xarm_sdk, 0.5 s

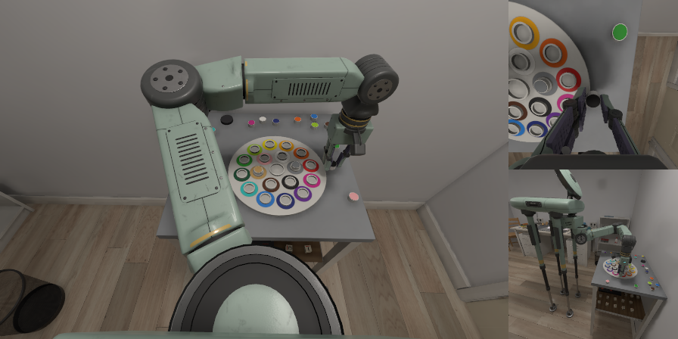R 610 -218 866, 0 -1 -100, 0 -100 1, 24. Base. Head 1 53. Camera 230 1 1325, 60 1 -80, 2 -100 0
arm.set_servo_cartesian([609.6, -218.3, 865.7, 179.6, -0.3, -0.2])
arm.set_gripper_position(168)
base.move(0.0, 0.0, 0.0)
head.move(0.9, 53.0)

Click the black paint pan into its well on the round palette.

arm.set_servo_cartesian([577.1, -119.4, 864.8, 179.8, 0.0, -0.2])
arm.set_gripper_position(0)
base.move(0.0, 0.1, 0.0)
head.move(0.8, 53.0)
